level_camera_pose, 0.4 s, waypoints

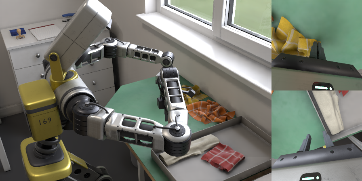R 96 763 1047, 0 100 0, 19 0 -98, 41. L 120 861 1402, 0 100 0, -89 0 46, 3. Base. Camera 875, -3 50 86, 100 5 0
R524691512500600500519500402041 L530715601500600500411500546003 B500500500

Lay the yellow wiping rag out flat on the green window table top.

L502711599500600500420500560006
